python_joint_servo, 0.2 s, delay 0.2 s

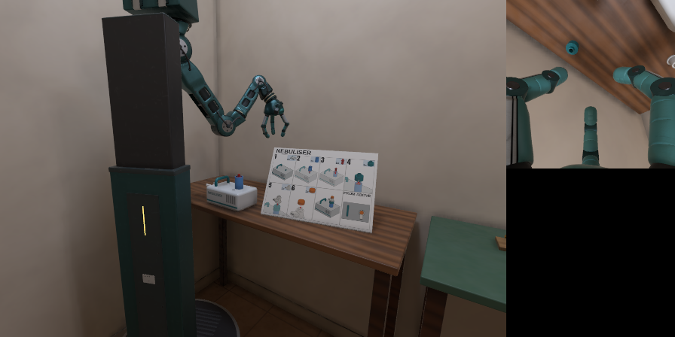R joints 45 29 115 -30 -110 -136, 372 -347 321, 18 -4 -98, 24 97 1, 64, tips 0 -40 152, 35 20 152, -35 20 152. Torso joints 826. Base. Camera -851 -507 392, 96 21 -20, 21 -98 1
arm.servo_j([0.791, 0.505, 2.000, -0.522, -1.919, -2.379])
arm.gripper.move(0.064)
arm.move_thumb(0.000, -0.040, 0.152)
arm.move_index(0.035, 0.020, 0.152)
arm.move_middle(-0.035, 0.020, 0.152)
torso.move(0.826)
base.move(0.000, 0.000, 0.000)

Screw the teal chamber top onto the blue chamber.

arm.servo_j([0.779, 0.803, 1.500, -0.490, -1.838, -2.267])
arm.move_middle(-0.035, 0.020, 0.153)
